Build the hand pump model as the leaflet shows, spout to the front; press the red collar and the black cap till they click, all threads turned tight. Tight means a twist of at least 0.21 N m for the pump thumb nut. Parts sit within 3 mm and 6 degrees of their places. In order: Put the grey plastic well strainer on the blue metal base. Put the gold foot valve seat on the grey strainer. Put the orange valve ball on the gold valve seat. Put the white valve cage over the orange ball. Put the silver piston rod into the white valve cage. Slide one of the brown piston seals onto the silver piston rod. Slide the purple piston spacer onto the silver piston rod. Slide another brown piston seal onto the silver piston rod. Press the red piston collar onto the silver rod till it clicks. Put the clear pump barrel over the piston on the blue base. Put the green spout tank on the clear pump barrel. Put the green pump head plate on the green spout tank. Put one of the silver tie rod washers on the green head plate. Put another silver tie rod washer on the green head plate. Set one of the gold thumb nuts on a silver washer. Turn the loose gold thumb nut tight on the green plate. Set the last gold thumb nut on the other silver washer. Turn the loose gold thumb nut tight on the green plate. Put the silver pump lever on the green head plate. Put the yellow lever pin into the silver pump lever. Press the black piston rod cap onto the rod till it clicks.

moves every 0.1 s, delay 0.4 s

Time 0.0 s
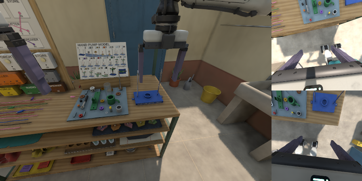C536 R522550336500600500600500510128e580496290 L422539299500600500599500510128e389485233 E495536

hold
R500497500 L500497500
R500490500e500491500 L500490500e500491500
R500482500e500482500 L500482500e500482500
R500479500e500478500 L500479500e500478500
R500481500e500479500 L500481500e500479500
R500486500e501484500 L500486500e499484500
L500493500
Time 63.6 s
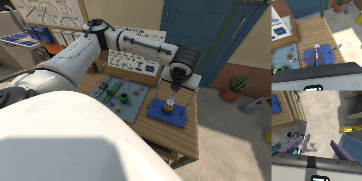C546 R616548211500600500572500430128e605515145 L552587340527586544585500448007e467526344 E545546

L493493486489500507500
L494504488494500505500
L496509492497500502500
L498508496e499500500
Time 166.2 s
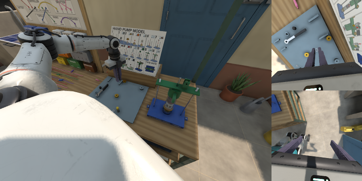C546 R616549211500600500572500430128e605515145 L470612387500600500571500570015e416533335 E545546

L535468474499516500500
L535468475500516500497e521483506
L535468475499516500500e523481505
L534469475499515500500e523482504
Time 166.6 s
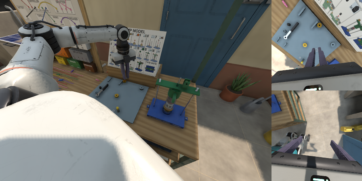C546 R616549211500600500572500430128e605515145 L485598376500600500587500550015e420528337 E545546

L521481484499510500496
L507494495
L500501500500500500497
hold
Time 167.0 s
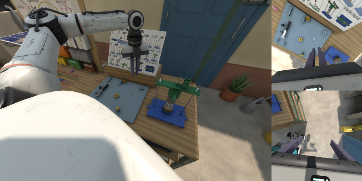C546 R616548211500600500572500430128e605515145 L500584365500600500596500528013e428521340 E545546

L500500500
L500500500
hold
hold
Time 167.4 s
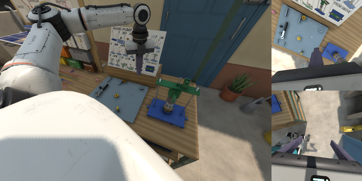C546 R616548211500600500572500430128e605515145 L504581363500600500598500522000e433518340 E545546

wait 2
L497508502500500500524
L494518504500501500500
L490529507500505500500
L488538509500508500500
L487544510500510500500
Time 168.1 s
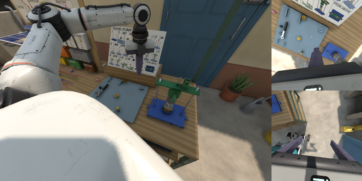C546 R616548211500600500572500430128e605515145 L504581363500600500598500522000e433518340 E545546

L486545510500511500500
L486545510500511499500e493511499
L487545510500510499500
L489545508500507500500
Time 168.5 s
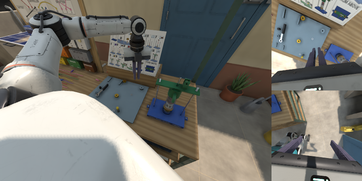C546 R616548211500600500572500430128e605515145 L500593365500600500599500515022e430523340 E545546

L491543506
L495534504501501500500
L499523501
L501514500
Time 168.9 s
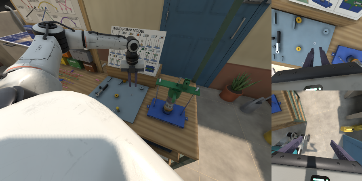C546 R616548211500600500572500430128e605515145 L494612370500600500600500499024e427529340 E545546

L500508500
L500503500
L500501500
L500501500
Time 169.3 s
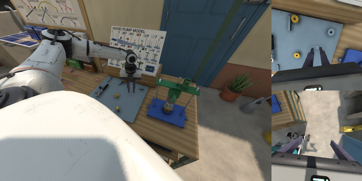C546 R616548211500600500572500430128e605515145 L492627371500600500600500496024e429533341 E545546

hold
hold
hold
L500506500
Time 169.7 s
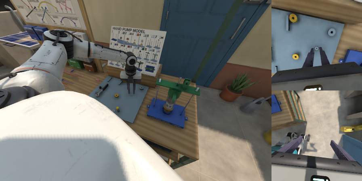C546 R616548211500600500572500430128e605515145 L492630371500600500600500496024e429534341 E545546

L500512500
L499513500
L500510500
L500506500
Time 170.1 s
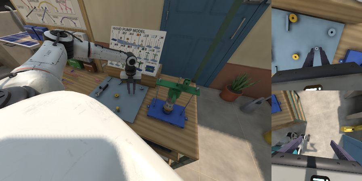C546 R616548211500600500572500430128e605515145 L492630371500600500600500496024e429534341 E545546

hold
hold
L500501500500500500497
hold
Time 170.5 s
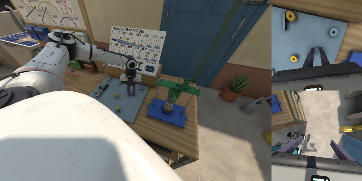C546 R616548211500600500572500430128e605515145 L492635371500600500600500496024e431536342 E545546

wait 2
L500501500500500500497
hold
L500501500500500500497
hold
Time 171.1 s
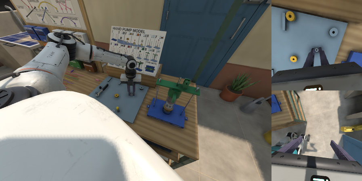C546 R616548211500600500572500430128e605515145 L492635371500600500600500496021e430536342 E545546

L500501500500500500497
hold
L500499500
L500490499500500500496
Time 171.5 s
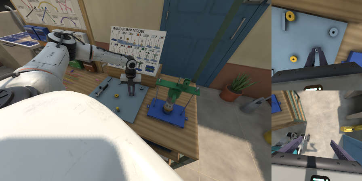C546 R616548211500600500572500430128e605515145 L492635371500600500600500496016e431536342 E545546

L503478498500500500508e496489498
L509466494500501500500
L515458490
L517454487
L519453486499502500500
L521454485
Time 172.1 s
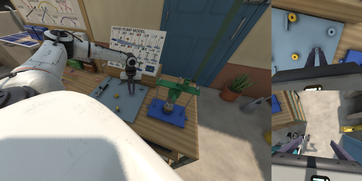C546 R616548211500600500572500430128e605515145 L493629371500600500600500496015e429534341 E545546

L521455485500502501500e512481501
L521455484500502501500
L522455483
L523457482499501500500
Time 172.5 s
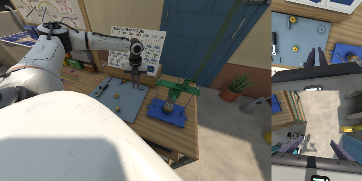C546 R616548211500600500572500430128e605515145 L501609365501600500600499494015e430528341 E545546

L523457483499502500500
L524457482500502500500e521478498
L525459480500502500500e523476496
L528466478
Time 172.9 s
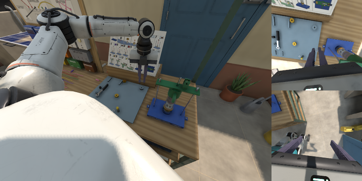C546 R616548211500600500572500430128e605515145 L510589358500600500600500492015e436521342 E545546

L531477477
L525494482
L516508488
L507511495
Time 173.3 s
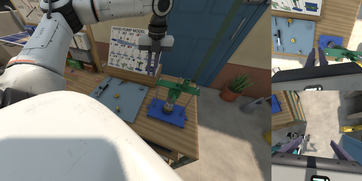C546 R616549211500600500572500430128e605515145 L521571350500600500599500489015e445512341 E545546

L502507499500501499500
L500504500
L500502500
hold
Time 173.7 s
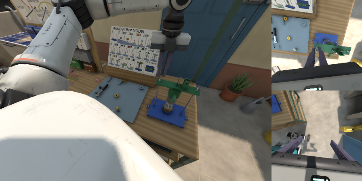C546 R616548211500600500572500430128e604515145 L530569343499600500599501489015e455508340 E545546

hold
hold
hold
hold
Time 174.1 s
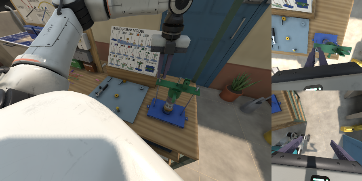C546 R616548211500600500572500430128e605515145 L531571343500600500599500488015e455509341 E545546

L499503500
L499506500
L499506500
L500505500
L500507500
L500509500
L500512500
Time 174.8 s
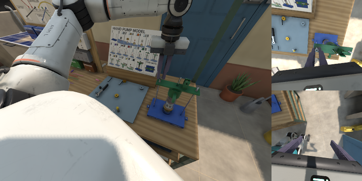C546 R616548211500600500572500430128e605515145 L530572343500600500599500488015e455510341 E545546

L500513500
L500508500
hold
hold
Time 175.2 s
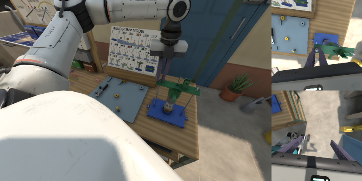C546 R616548211500600500572500430128e605515145 L530575343500600500599500488015e455511341 E545546

L500502500500500500511
hold
hold
hold
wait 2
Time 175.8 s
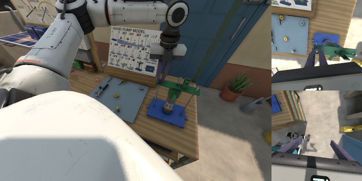C546 R616548211500600500572500430128e605515145 L530578343500600500599500488015e455512342 E545546

L499496500
L499487500e500491497
L494478500500501500500
L483474501500504500500
L471480501500508500500
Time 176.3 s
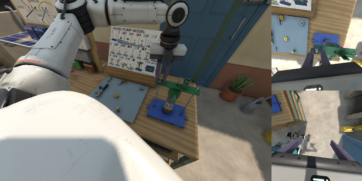C546 R616548211500600500572500430128e605515145 L530578343500600500599500488026e455512342 E545546

L462494500500514500500
L459508500500517501500
L461518500500518501500
L464524500499519501500
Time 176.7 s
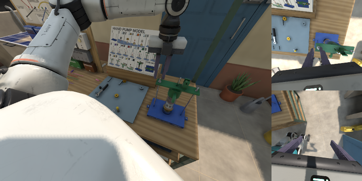C546 R616549211500600500572500430128e604515145 L527570343500600500599500486026e452509341 E545546

L466527500499519501500
L468529500500518500500
L469530501500518500500
L469531502500518501500
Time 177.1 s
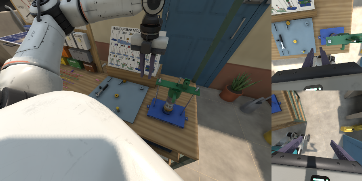C546 R616548211500600500572500430128e605515145 L510572343500600501593500463026e436514340 E545546

L469531502500518501500
L470531500500518500500
L471532497500518500500
L472533494500519501500
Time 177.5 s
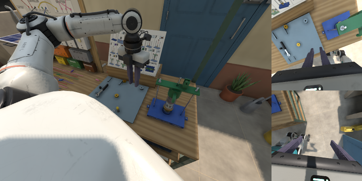C546 R616548211500600500572500430128e605515145 L496584343501600500579499438026e421524337 E545546

L473533492500519501500
L473533491500518500500
L473533491500518500500
L475534491500516500500e479512477
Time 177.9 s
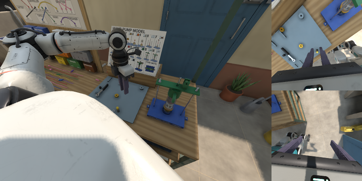C546 R616548211500600500572500430128e605515145 L483598343500600500559500419026e408533330 E545546

L477535490500512500500
L483531493501507500500
L491526496500503500500
L498518499
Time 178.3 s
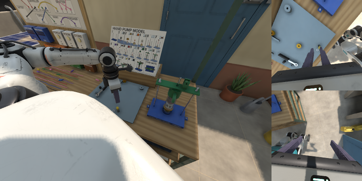C546 R616548211500600500572500430128e605515145 L471613339500600500534500406026e398538322 E545546

L500511500
L500505501
L500502500
L500501500
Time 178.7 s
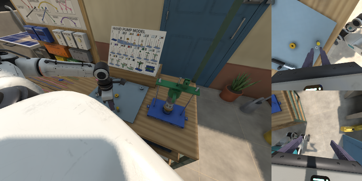C546 R616548211500600500572500430128e605515145 L464627336500600500522500402026e394541316 E545546

hold
hold
L500506500
L500512500
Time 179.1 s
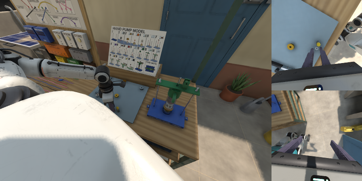C546 R616548211500600500572500430128e605515145 L464630336500600500522500402026e394541317 E545546

L500513500
L500511500
L500506500
hold
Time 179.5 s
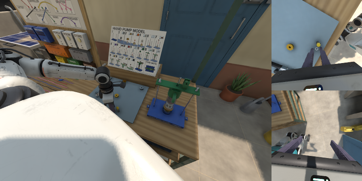C546 R616548211500600500572500430128e605515145 L464632336500600500522500403026e394540317 E545546

L500501500500500500497
hold
hold
L500501500500500500496
hold
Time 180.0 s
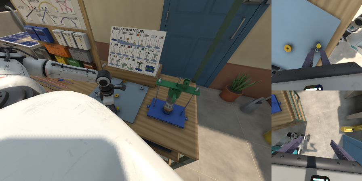C546 R616548211500600500572500430128e605515145 L464635336500600500522500403026e396540319 E545546

L500501500500500500497
hold
L499501500500500500497
hold
L499501500500500500497
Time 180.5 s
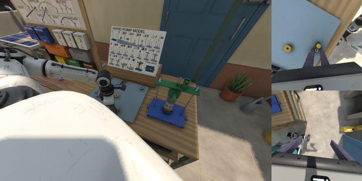C546 R616549211500600500572500430128e605515145 L464635336500600500522500403022e396540319 E545546

hold
hold
L500495500
L499485500
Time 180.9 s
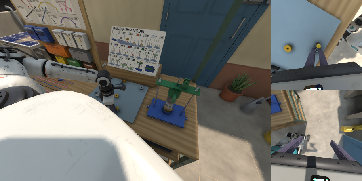C546 R616549211500600500572500430128e604515145 L464635336500600500522500403016e396540319 E545546

L500472503
L500460508500499500500
L508456508
L523459504500498501500
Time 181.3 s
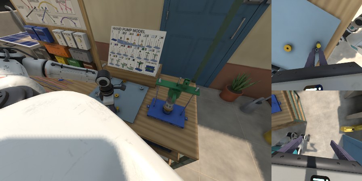C546 R616548211500600500572500430128e604515145 L463634336500600500522500403015e395540318 E545546

L535463499500498501500
L540465496500498500500
L542467494499497500500
L542469493
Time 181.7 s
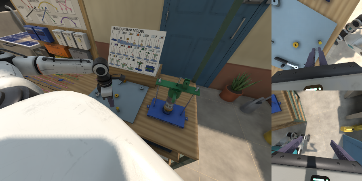C546 R616548211500600500572500430128e605515145 L465619338501600500523500403015e393540316 E545546

L543470492500498500500
L543470492500497500500
L543470492
L543470492500498499500
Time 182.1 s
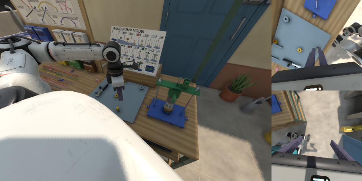C546 R616548211500600500572500430128e605515145 L481603337500600500527500404015e406535329 E545546

L543471492500498499500e543476509
L543471492500498499500
L544471492500498500500
L544472492500497500500
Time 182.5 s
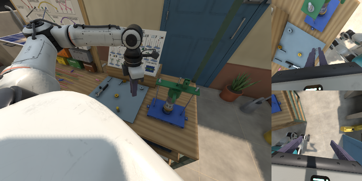C546 R616548211500600500572500430128e605515145 L500590334499600500530500405015e425526339 E545546

L545472493500497499500
L545473494500498499500
L545474494500498499500e544482489
L546476495500498499500e544483486
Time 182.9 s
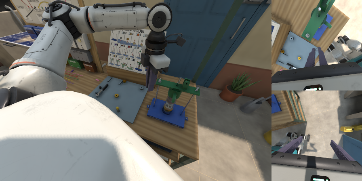C546 R616548211500600500572500430128e605515145 L519577330499600500533501406015e445516342 E545546

L549481497500498499500
L551488498500498499500
L550500500
L547514501501499499500
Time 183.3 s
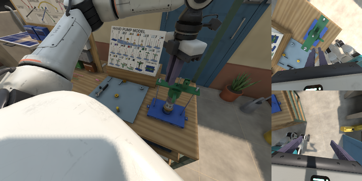C546 R616548211500600500572500430128e605515145 L538565328499600500537500407015e465508340 E545546

L535523502
L520525502
L507520501
L502512501e500501501
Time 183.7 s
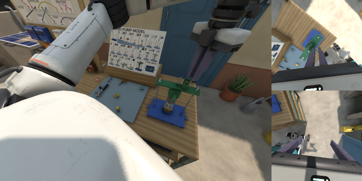C546 R616549211500600500572500430128e604515145 L560560327499600499539499408015e486506332 E545546

L500506501e498499501
hold
L500502500
hold
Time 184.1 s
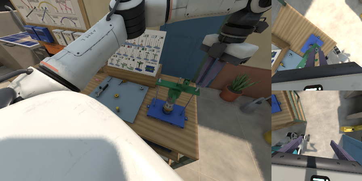C546 R616548211500600500572500430128e604515145 L570569327500600500540500408015e496511329 E545546

hold
hold
hold
hold
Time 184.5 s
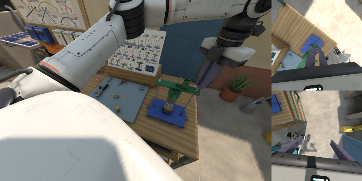C546 R616548211500600500572500430128e605515145 L570571327500600500540500408015e495511329 E545546

L499502501
L498504500
L498505500
L499505500
L500506500
L501509500
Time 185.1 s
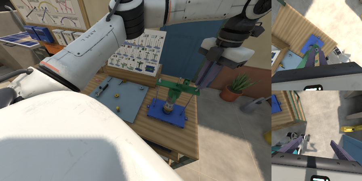C546 R616548211500600500572500430128e605515145 L570571327500600500540500408015e495511329 E545546

L500512500
L500513500
L500508500
L500503500
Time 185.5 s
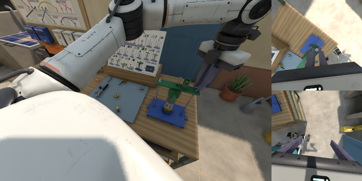C546 R616548211500600500572500430128e605515145 L569573327500600500540500408015e494512330 E545546

hold
hold
L500500500500500500511
hold
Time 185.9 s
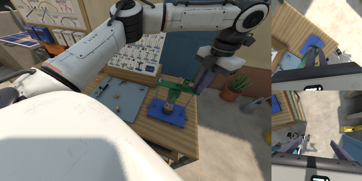C546 R616548211500600500572500430128e605515145 L569578327500600500540500408015e494514331 E545546

hold
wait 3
L500495500
L500485500
L498471500
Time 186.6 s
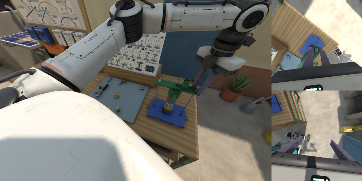C546 R616548211500600500572500430128e605515145 L569578327500600500540500408026e494514331 E545546

L494459500e497480494
L482460501500498501500e486478499
L465472503500497501500
L452488507500496500500
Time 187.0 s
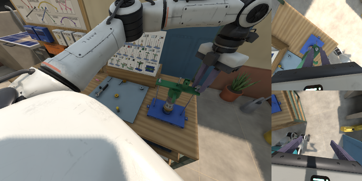C546 R616548211500600500572500430128e604515145 L569574327500600500540500408026e494513330 E545546

L447502511500496500500
L448512514499496500500e448506519
L449517515499495501500
L449519517499495501516
